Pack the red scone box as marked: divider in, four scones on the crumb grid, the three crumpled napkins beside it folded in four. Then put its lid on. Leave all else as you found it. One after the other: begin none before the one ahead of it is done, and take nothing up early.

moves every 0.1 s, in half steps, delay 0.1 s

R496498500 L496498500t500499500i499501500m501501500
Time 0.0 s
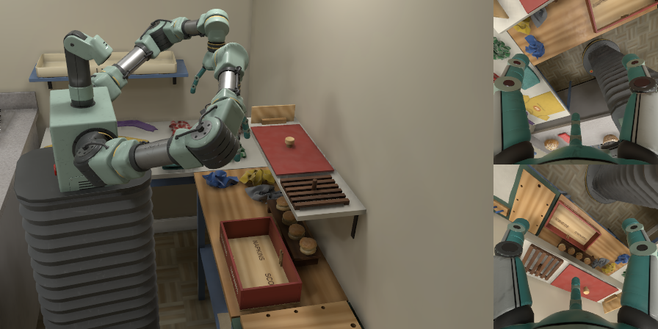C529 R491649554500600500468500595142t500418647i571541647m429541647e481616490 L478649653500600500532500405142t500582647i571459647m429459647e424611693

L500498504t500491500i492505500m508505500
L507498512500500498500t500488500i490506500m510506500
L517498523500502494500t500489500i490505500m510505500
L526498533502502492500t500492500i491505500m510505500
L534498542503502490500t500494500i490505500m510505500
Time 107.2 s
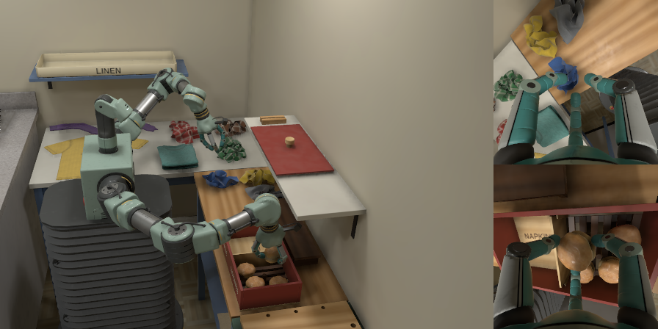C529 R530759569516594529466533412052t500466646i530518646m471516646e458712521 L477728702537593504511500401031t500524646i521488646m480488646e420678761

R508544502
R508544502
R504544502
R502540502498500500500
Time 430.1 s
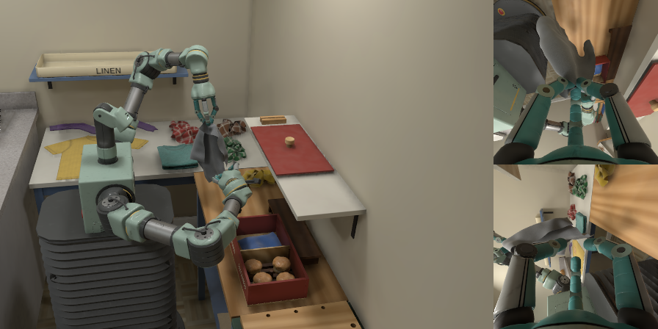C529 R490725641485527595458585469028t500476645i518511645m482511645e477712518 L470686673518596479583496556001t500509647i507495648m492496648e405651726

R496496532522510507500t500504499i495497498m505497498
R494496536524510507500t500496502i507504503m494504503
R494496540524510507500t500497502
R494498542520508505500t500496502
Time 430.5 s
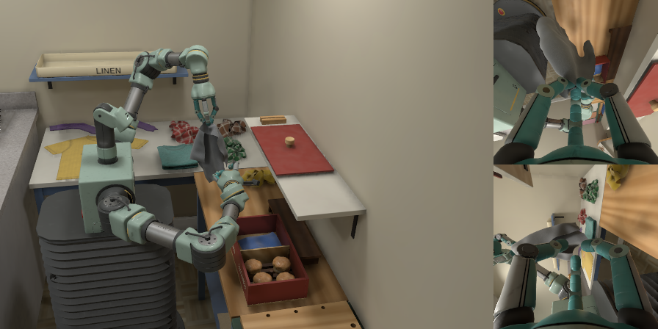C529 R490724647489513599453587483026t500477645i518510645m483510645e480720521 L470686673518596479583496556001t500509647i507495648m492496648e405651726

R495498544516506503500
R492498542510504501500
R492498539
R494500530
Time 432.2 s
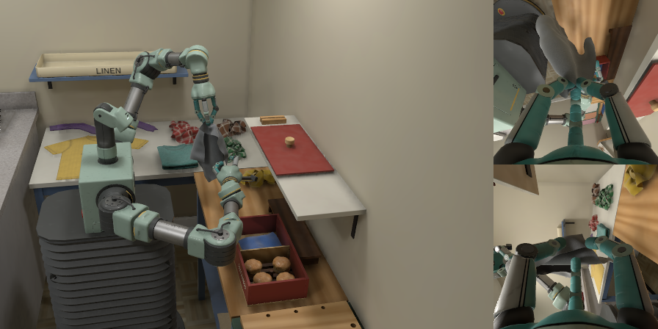C529 R490725662493504600451587493034t500475647i522513646m479513646e486722534 L470686673518596479583496556001t500509647i507495648m492496648e405651726

R495496524
R495498524
R495498522
R495498520
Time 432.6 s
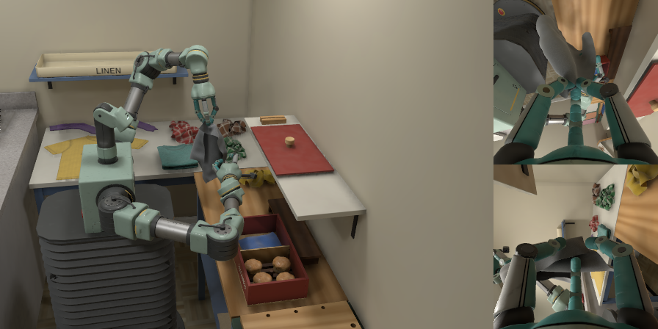C529 R490725666493504600451587493034t500475647i522513646m479513646e488721537 L470686673518596479583496556001t500509647i507495648m492496648e405651726

R497496516
R499496512
hold
hold
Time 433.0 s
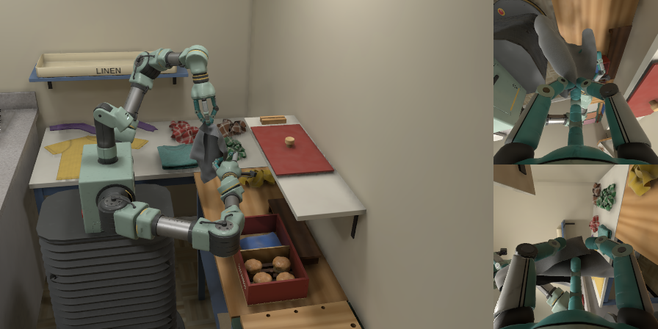C529 R490724669493504600451587493034t500475647i522513646m479513646e489720540 L470686674518596479583496556001t500509647i507495648m492496648e405651726

hold
hold
hold
hold
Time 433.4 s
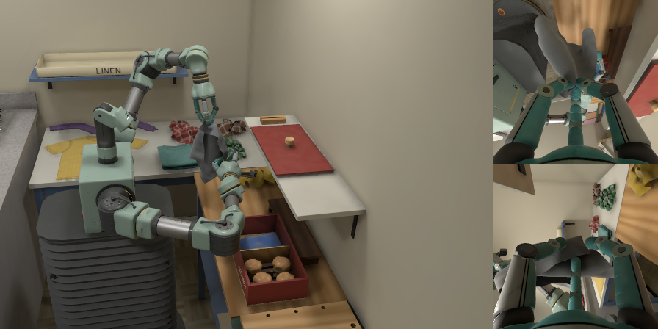C529 R490724669493504600451587493034t500475647i522513646m479513646e489720540 L470686673518596479583496556001t500509647i507495648m492496648e405651726

hold
R498498500500496500500
R498498502500492500500
R498498504500484500500
R498498504500480500500
R500498504500476500500
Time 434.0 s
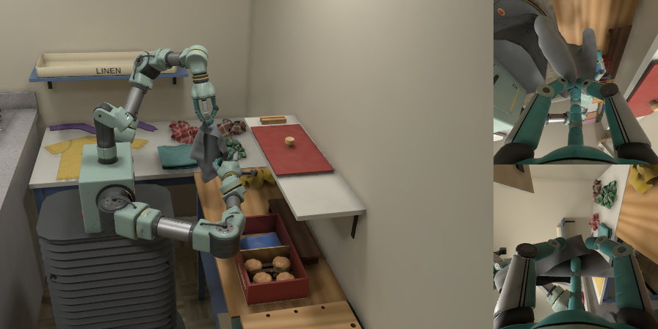C529 R490725669489504599451587491034t500475647i522513646m479513646e489723541 L470686673518596479583496556001t500509647i507495648m492496648e405651726

R500498504500474500500
R500496504500472500500
R500496504500472500500
R500498506500472500500
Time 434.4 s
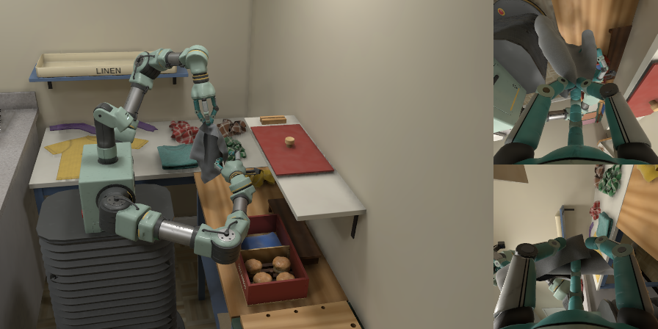C529 R490725670472504596453586482034t500475647i522513646m478513646e490732547 L470686673518596479583496556001t500509647i507495648m492496648e405651726

R500498506500472500500
R498498506500474500500
R498496504502476500500
R498496502502482500500
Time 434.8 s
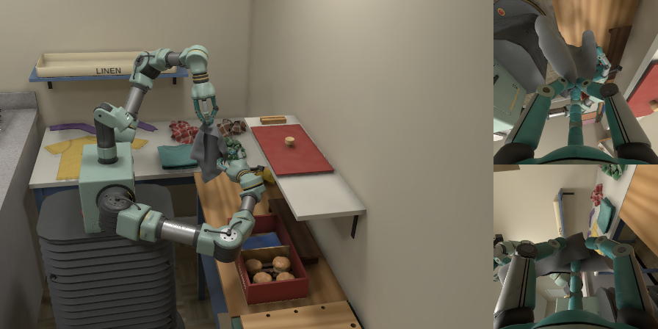C529 R490725671457504590456586475034t500475647i522513646m478513646e491735554 L470686674518596479583496556001t500509647i507495648m492496648e405651726

R498496502500486500500
R500496500500492500500
hold
hold
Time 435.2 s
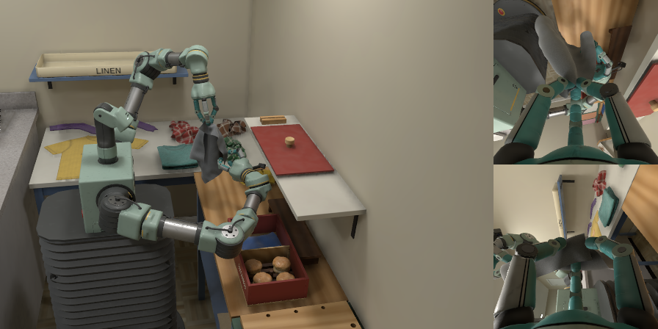C529 R489724671450504586458587472034t500475647i522513646m478513646e492735557 L470686674518596479583496556001t500509647i507495648m492496648e405650726

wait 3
R498498500
R500498500
R502498502
R506498504
R508498504
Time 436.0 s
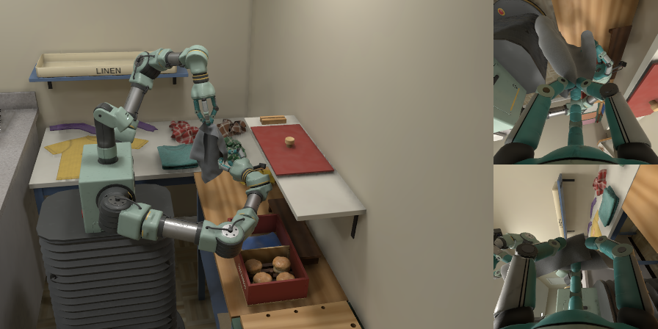C529 R490725672450504586458587472034t500475647i522513646m478513646e492735558 L470686674518596479583496556001t500509647i507495648m492496648e405651726

R508498506
R506498504
R506498504
R504498502
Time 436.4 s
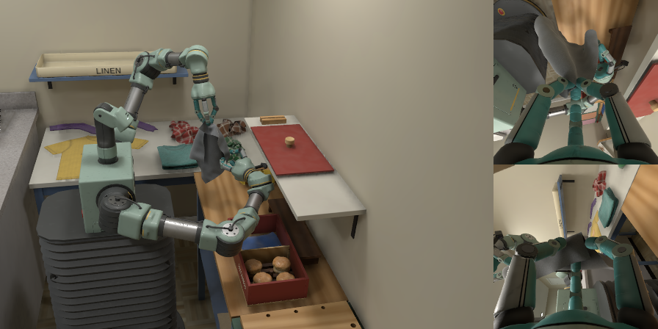C529 R492725673450504586458587472034t500475647i522513646m478513646e492735559 L470686674518596479583496556001t500509647i507495648m492496648e405651726

R502498502
hold
hold
hold
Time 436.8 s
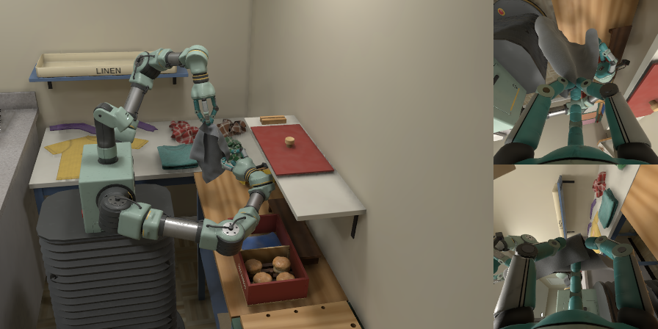C529 R493725673450504586458587472034t500475647i522513646m478513646e492735560 L470686674518596479583496556001t500509647i507495648m492496648e405651726

hold
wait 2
R500496496
hold
hold
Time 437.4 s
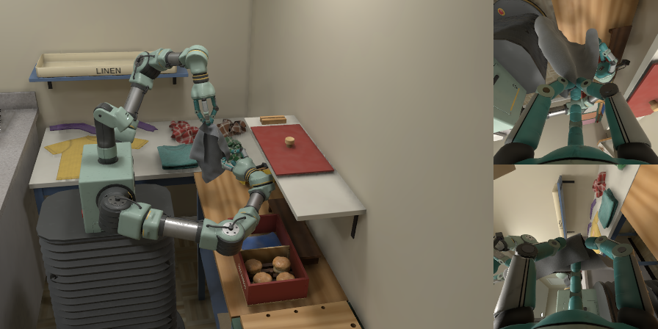C529 R493725673450504586458587472034t500475647i522513646m478513646e492735560 L470686674518596479583496556001t500509647i507495648m492496648e405651726

hold
hold
hold
hold
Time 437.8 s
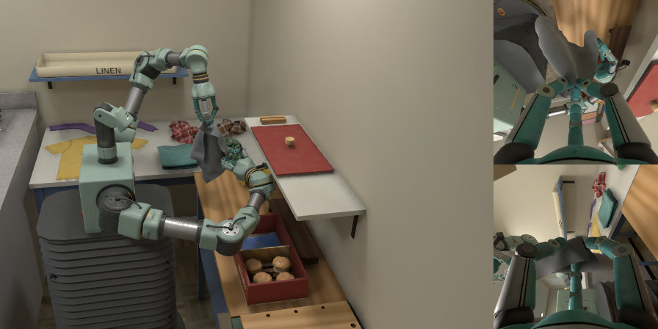C529 R493725673450504586458587472034t500475647i522513646m478513646e492735560 L470686674518596479583496556001t500509647i507495648m492496648e405651726

R494498498t500502500i499499500m501499500
R492498496t500505500i496498500m504498500
R490498495
R490498495t500505500i496498500m504498500
Rt500505500i496498500m504497500
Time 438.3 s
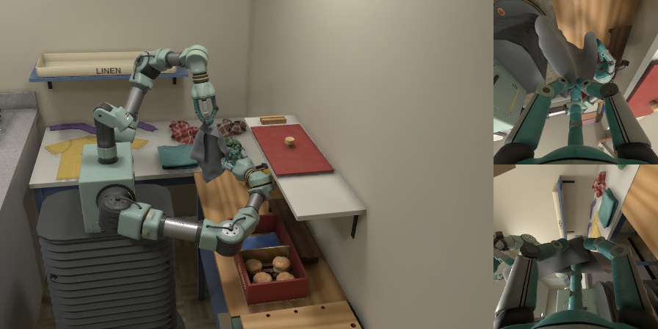C529 R492725672450504586458587472026t500480647i519511646m482511646e492735559 L470686674518596479583496556001t500509647i507495648m492496648e405651726

R492496496t500505500i496498500m504497500
R492496496t500505500i496498500m504497500
R492496494t500505500i496497500m504498500
R492498494t500505500i496497500m504498500
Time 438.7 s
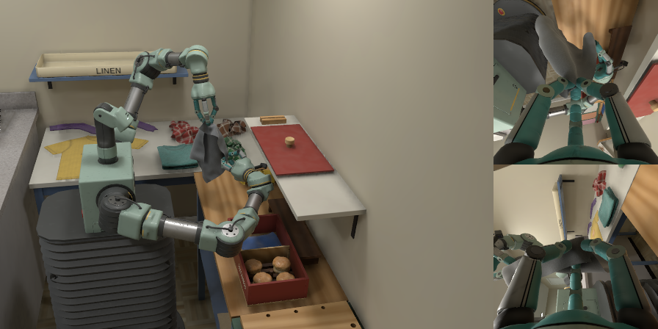C529 R491725672450504586458587472016t500485647i515509647m486508647e492735558 L470686674518596479583496556001t500509647i507495648m492496648e405651726

R492498494t500505500i496497500m504498500
R492498496t500505500i495498500m504497500
R492498496t500505500i495498500m505497500
Rt500505500i495497500m505497500
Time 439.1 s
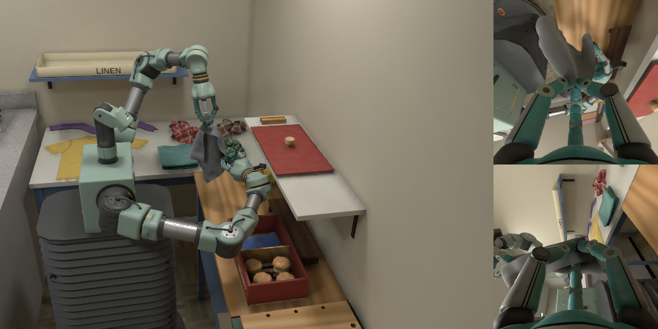C529 R490725672450504586458587472004t500492647i509506647m491505647e492735557 L470686674518596479583496556001t500509647i507495648m492496648e405651726

Rt500505500i495497500m505497500
Rt500506499i494497499m506496499
Rt500507499i493496499m504498498
Rt500503498i492496498
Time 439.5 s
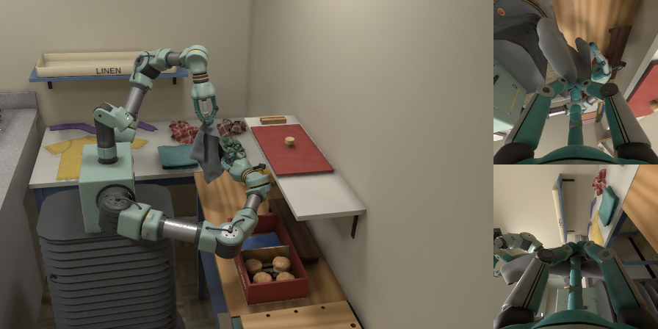C529 R490725671450504586458587472001t500494648i508504649m491505649e492735557 L470686674518596479583496556001t500509647i507495648m492496648e405651726

Rt500507496i491495495m510494495
Rt500515491i482490487m521487487
Rt500523486i473485478m530483478
Rt500525484i470484475m532482475
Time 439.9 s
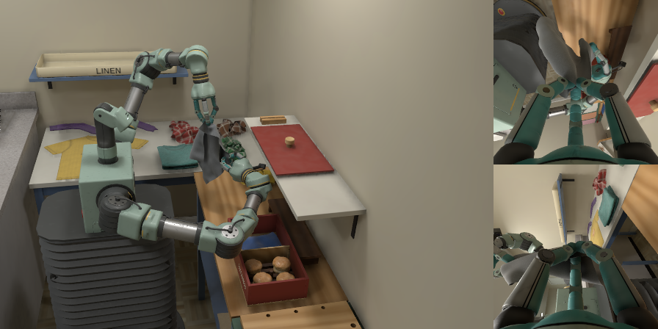C529 R490725671450504586458587472000t500495648i507502648m492505648e492735557 L470686674518596479583496556001t500509647i507495648m492496648e405651726

hold
hold
hold
hold
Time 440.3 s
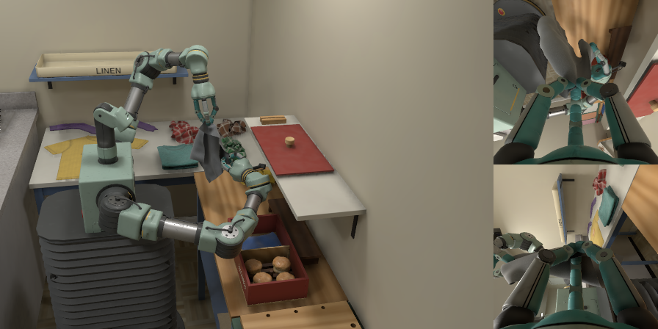C529 R490725671450504586458587472000t500495647i507502648m492505648e492735557 L470686674518596479583496556001t500509647i507495648m492496648e405651726

hold
hold
hold
hold
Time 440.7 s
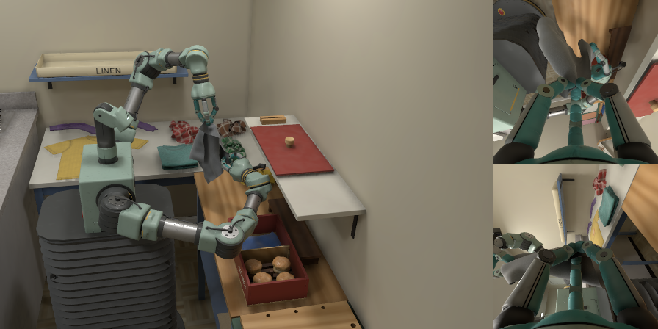C529 R490725671450504586458587472000t500495647i507502648m492505648e492735557 L470686674518596479583496556001t500509647i507495648m492496648e405651726

hold
hold
hold
hold
R496496492498502498500 L496498504498504498500
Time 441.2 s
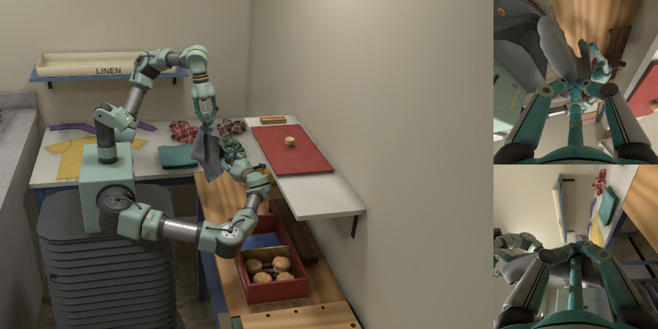C529 R490725671450504586458587472000t500495647i507502648m492505648e492735557 L470686674518596479583496556001t500509647i507495648m492496648e405651726

R491494486496506498500 L495500510498510496500
R485492477494510494500 L495502518496516492500
R478490469492512494500 L493506522493522490500
R476488461490514493500 L493508526491526488500
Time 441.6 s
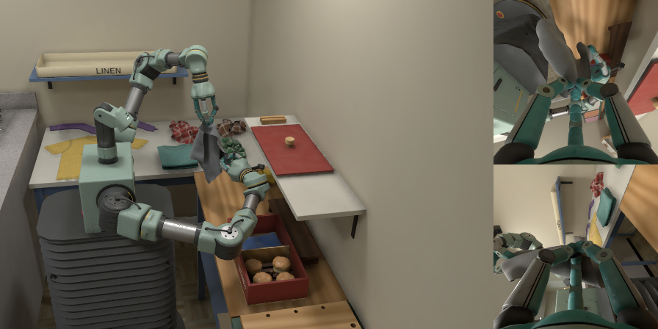C529 R488724669453507588459587471000t500495647i507502648m492505648e492734554 L470686676520595476586495551001t500509647i507495648m492496648e404652728

R474486457488516493500 L494512528491530486500
R473480455487518491500 L496514528491532486500
R473476455487518489500e482426435 L497516524491532486500e502528530
R476474457485520489500e479416439 L497516520491532486500e496538538
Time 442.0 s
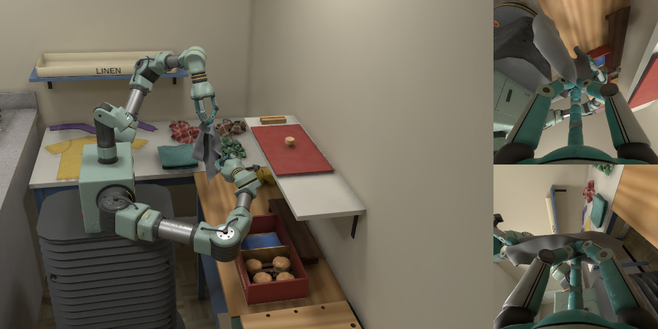C529 R484722662462515591460586469000t500495647i507502648m492505648e490727543 L469689680522592468593491536001t500509647i507495648m492496648e403658736

R480472461485520489500e475408445 L499518516491532484500
R484470465481518489500e474406457 L499522514491532482500
R488466469479514489500 L501526512491530480500
R490460471477510491500 L503528510491530480500
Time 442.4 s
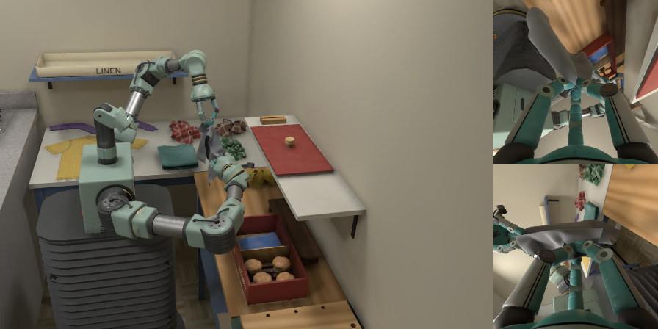C529 R482718656474526593462586466000t500496647i507502648m492505648e485711533 L470692683523588458597483518001t500509647i507495648m492496648e402665743

R492456470475508491500 L502532508493530478500
R492454472475506491500 L502534508493530480500
R495450474475506491500 L502536508493530480500
R495450478477504491500 L502536506491530480500
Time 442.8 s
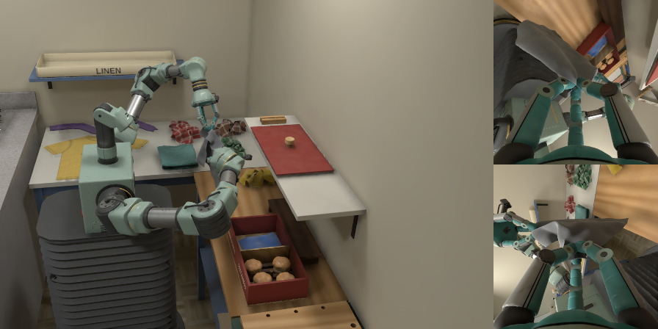C529 R481712651480540590464582456000t500496647i507502648m492505648e480695529 L471698684525583450596472501001t500509647i507495648m492496648e401673749

R495448482477504491500 L502536506491530480500
R497448488475504491500 L502534504491528478500
R498446492473506491500 L500534502491528478500
R496446496474506493500 L500532498491526476500
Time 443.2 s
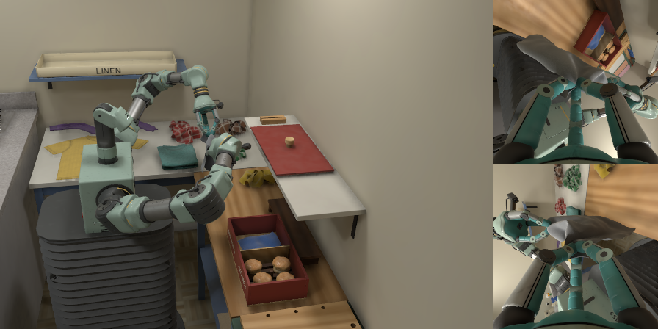C529 R481704648485553584467577445000t500496647i507502648m492506648e475683530 L471705685525577441591461487001t500509647i507495648m492496648e401682754

R496446498474506493500 L502530494489526477500
R496450500474504493500 L503528490489524475500
R496450502473504491500 L505528486489524475500
R496450504473504491500 L507528482489524475500
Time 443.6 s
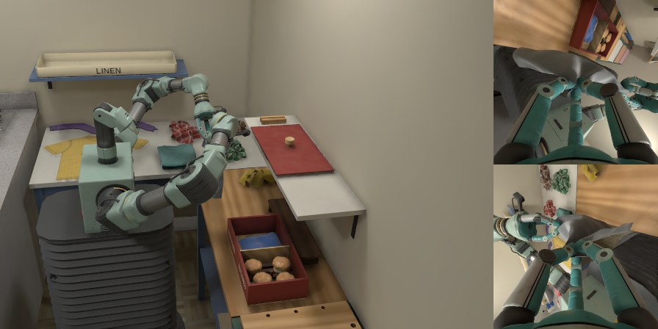C529 R481695648490567573467567434000t500496647i507502648m492506648e469668538 L472711684526568432580445475001t500509647i507495648m492496648e400692759

R496450506474504493500 L507528478489524475500
R496454508474504493500 L507526476491522476500
R495460510478502495500e471450558 L505522478491520478500
R494468508482502495500 L505516482493516482500
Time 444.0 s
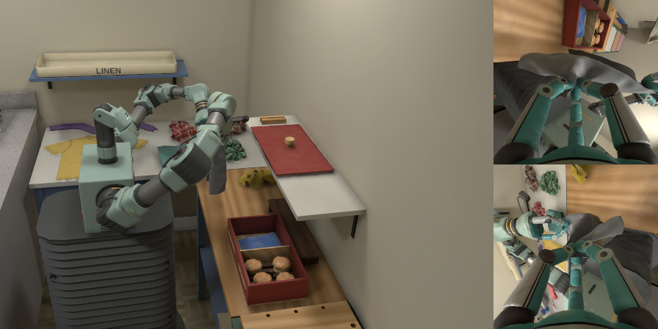C529 R480688649494577563468558425000t500496647i508502648m492506648e465661545 L473715681525561425569434469001t500509647i507495648m492496648e401696760

R494476506488502497500 L503510486495510488500
L501504488498506492500
R498492498 L500500492
hold
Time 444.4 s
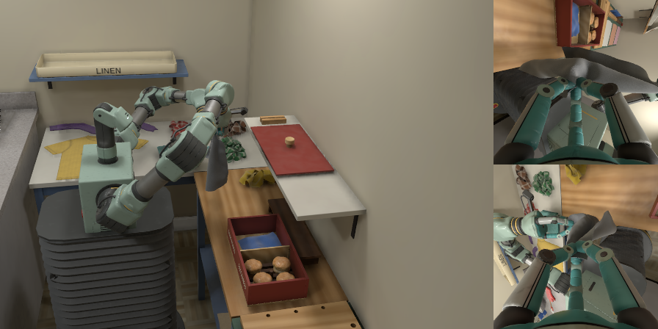C529 R480684650496582557468553422000t500496647i508502648m492506648e461655551 L474717678524557422562429467001t500509647i507495648m492496648e402700761

hold
hold
hold
hold
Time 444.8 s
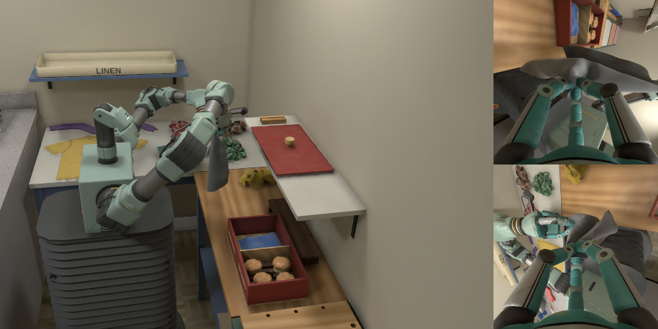C529 R480684650496582558468554422000t500496647i508502648m492506648e461655551 L474717678524557421562429467001t500509647i507495648m492496648e402700761

L498498496
L498496494
hold
hold
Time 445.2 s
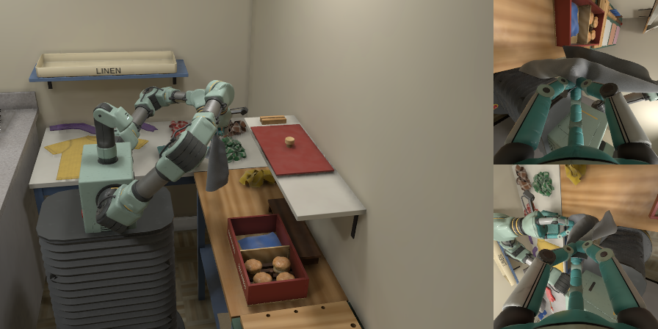C529 R480684650496582558468554422000t500496647i508502648m492506648e461655551 L474717678524557421562429467001t500509647i507495648m492496648e402700761

hold
hold
hold
hold
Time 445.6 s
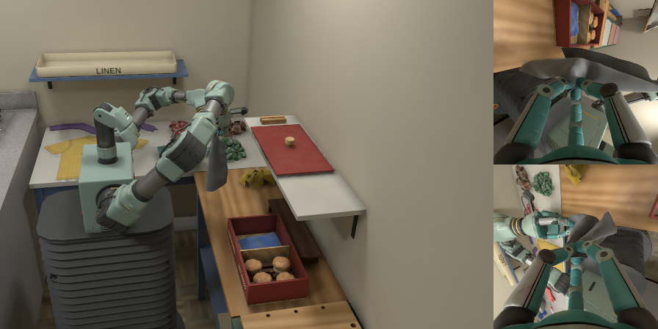C529 R480684650496582558468554422000t500496647i508502648m492506648e461655551 L474717678524557421562429467001t500509647i507495648m492496648e402700761

hold
hold
Lt500477486i471518476m528516477
Lt500488491i482512485m517510486
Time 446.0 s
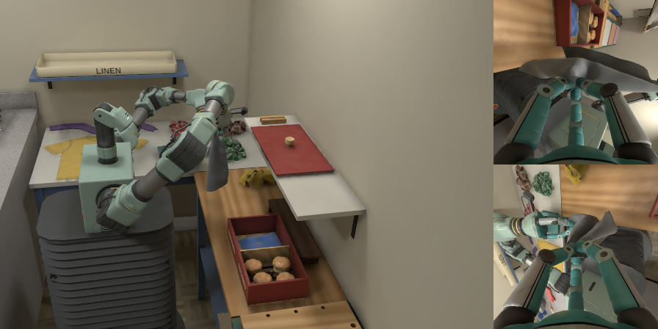C529 R480684650496582558468554422000t500496647i508502648m493506648e461655551 L474717678524557421562429467001t500509647i507495648m492496648e402700761

Lt500505497i502500495m499499495
Lt500516500i515492499m486492499
Lt500518501i517491500m484490500
Li516491502m485491502
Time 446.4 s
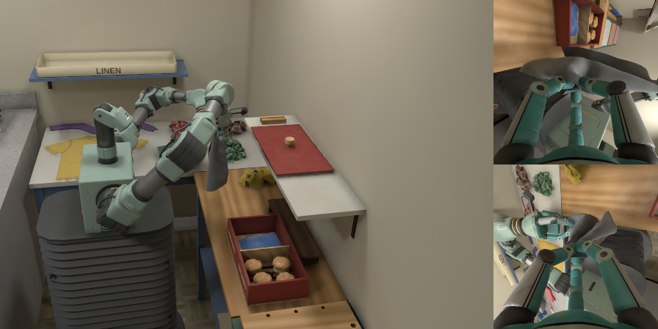C529 R480684650496582558468554422000t500496647i508502648m493506648e461655551 L474717678524557421562429467016t500518646i513493645m487492645e402700761

Lt500505500i507496500m494496501
Li501499500
Lt500499500
Lm501501500
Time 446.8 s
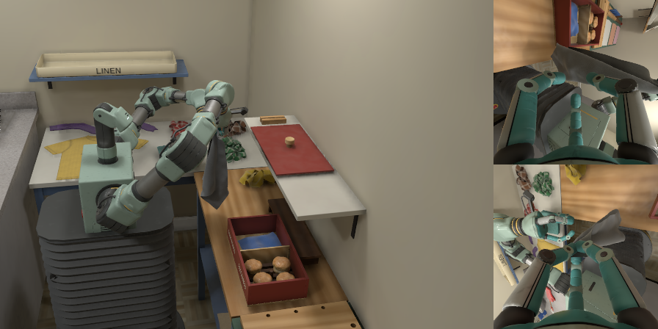C529 R480684650496582558468554422000t500496647i508502648m493506648e461655551 L474717678524557421562429467037t500527647i523487646m477486647e402700761

hold
hold
L498498498
L496500504
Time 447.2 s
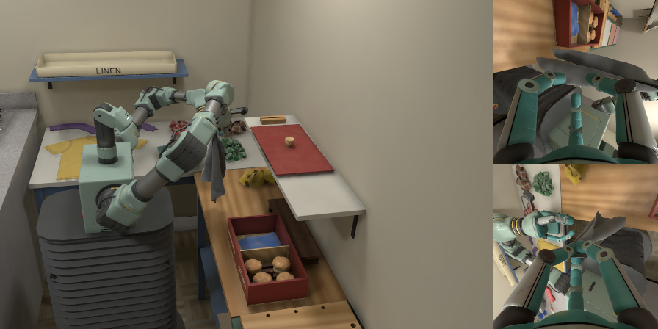C529 R480684650496582558468554422000t500496647i508502648m493506648e461655551 L474717678524557421562429467036t500526647i523487646m478487647e402700761

L495502512498502500500e492502502
L493506524496502498500
L492508533496504496500
L490516537494504496500
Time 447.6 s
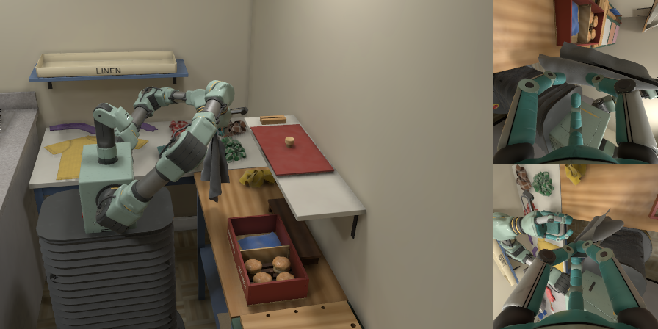C529 R480684650496582558468554422000t500496647i508502648m493506648e461655551 L473718682524555420561427468036t500526647i523487646m478487647e399701762

L490524537490504495500
L490534533484504493500
L491540527479504491500
L493546520477504491500
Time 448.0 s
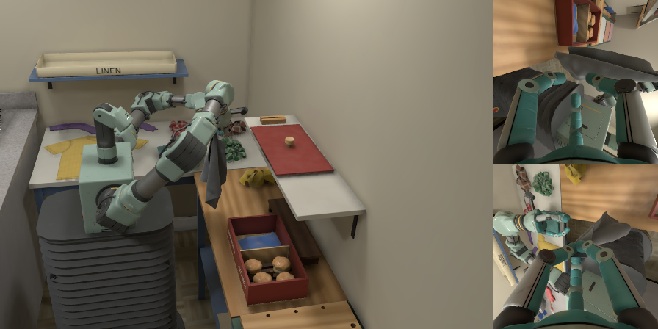C529 R480684650496582558468554422000t500496647i508502648m493506648e461655551 L472722687524549416558424472036t500526647i523487646m478487647e395706763

L495548514477504491500
L496546508479504491500
L498540504482504493500
L498532500488502495500
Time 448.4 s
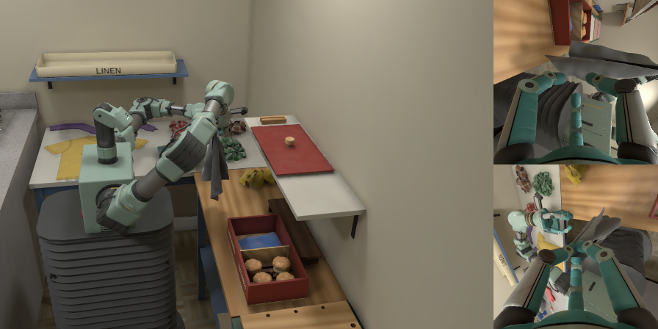C529 R480684650496582558468554422000t500496647i508502648m493506648e461655551 L472731690524535409553417482036t500526647i523487646m478487647e391715765

L498522498492502496500
L498512498496500498500
hold
hold
